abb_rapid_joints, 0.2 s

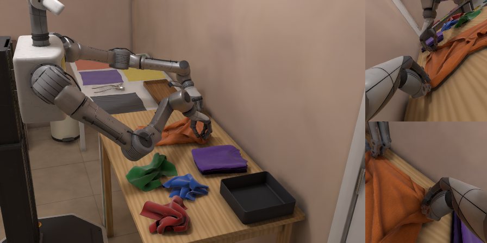R joints 46 14 -49 84 14 -79 55, 719 -4 808, 0 0 -100, 100 7 0, 1, tips 18 47 130, 24 61 133, 6 66 134, -11 65 131. L joints 57 41 -50 55 117 -61 -72, 760 223 808, 6 -25 -97, -23 94 -26, 0, tips 18 -45 132, 24 -61 135, 6 -60 135, -11 -57 132. Torso joints 698. Base. Camera 145 -1669 1747, 25 86 -44, 96 -26 4
T_ROB_R: MoveAbsJ [46.4,13.8,-48.7,83.8,14.0,-79.3,55.4], vmax, fine, tool0;
T_ROB_R: g_MoveTo 0.9;
T_ROB_R: Set_thumb [18.3,46.6,130.1];
T_ROB_R: Set_index [23.8,61.2,132.9];
T_ROB_R: Set_middle [6.1,66.3,133.6];
T_ROB_R: Set_ring [-11.4,65.0,131.5];
T_ROB_L: MoveAbsJ [57.4,41.2,-49.7,54.7,116.6,-61.5,-71.9], vmax, fine, tool0;
T_ROB_L: g_MoveTo 0.0;
T_ROB_L: Set_thumb [17.9,-45.4,131.9];
T_ROB_L: Set_index [24.1,-60.9,134.9];
T_ROB_L: Set_middle [6.5,-59.9,134.6];
T_ROB_L: Set_ring [-10.9,-56.6,131.7];
Set_torso [698.1];
Set_base [0.0,0.0,0.0];

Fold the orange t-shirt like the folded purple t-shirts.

T_ROB_R: MoveAbsJ [46.2,13.9,-48.8,84.2,13.9,-79.5,55.4], vmax, fine, tool0;
T_ROB_R: g_MoveTo 0.0;
T_ROB_R: Set_thumb [17.2,49.3,129.4];
T_ROB_R: Set_index [23.9,58.2,132.9];
T_ROB_R: Set_middle [6.1,64.4,133.7];
T_ROB_R: Set_ring [-11.4,63.6,131.5];
T_ROB_L: Set_thumb [17.9,-54.8,128.4];
T_ROB_L: Set_index [23.0,-53.1,132.1];
T_ROB_L: Set_middle [6.1,-57.8,133.1];
T_ROB_L: Set_ring [-10.9,-57.2,131.7];
Set_base [0.2,-0.1,0.0];
